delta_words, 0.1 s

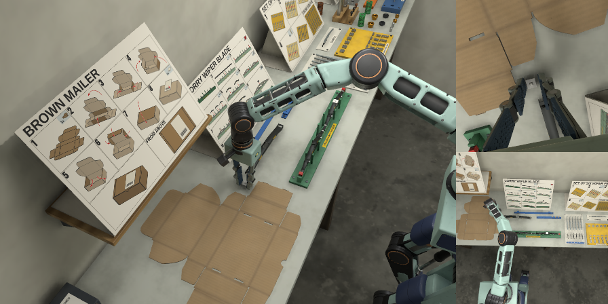R -15 1052 847, 0 100 0, -85 0 52, 26. Base. Camera 1926, -5 73 68, 100 7 0

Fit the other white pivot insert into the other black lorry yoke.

R right 0 close 26 B500500500
